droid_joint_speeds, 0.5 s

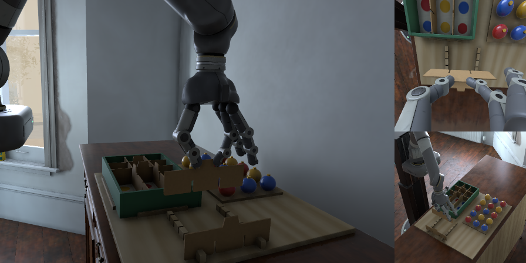R joints 34 27 2 101 -16 59 -48, 524 -292 1123, 2 0 -100, 100 1 2, 25, tips 0 -25 176, 30 104 172, 0 23 178, -30 95 176. Torso joints 904. Base. Camera 261 -821 1277, 40 90 -17, 91 -40 5

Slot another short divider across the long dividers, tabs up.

[-0.22, -0.34, 0.06, 0.53, 0.10, -0.31, 0.38, 0.93, 0.000, 0.000, 0.000, 0.000, -0.007, 0.004, 0.000, 0.000, 0.000, 0.000, 0.000, 0.000, 0.000, 0.000, 0.000, 0.000]
